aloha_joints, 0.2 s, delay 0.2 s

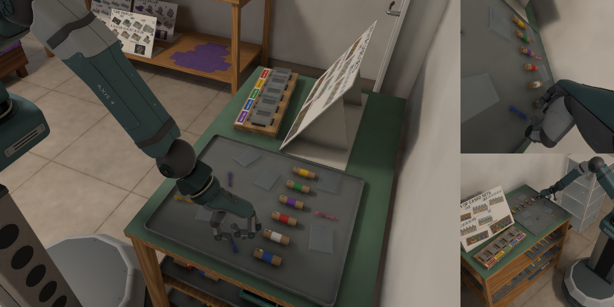R joints 87 48 98 -7 -31, 90 -633 37, -30 -16 -94, 46 -89 0, 9, tips 17 29 107, 18 64 108, 6 43 74. Torso joints 627. Base. Camera -307 -801 694, 67 31 -68, 42 -91 0
[1.517, 0.836, 1.709, -0.126, -0.544, 0.10, 0.017, 0.029, 0.107, 0.018, 0.064, 0.108, 0.006, 0.043, 0.074, 0.627, 0.000, 0.000, 0.000]

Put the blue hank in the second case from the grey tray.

[1.521, 0.880, 1.696, -0.156, -0.547, 0.10, 0.017, 0.029, 0.107, 0.017, 0.064, 0.108, 0.006, 0.043, 0.074, 0.627, 0.000, 0.000, 0.000]
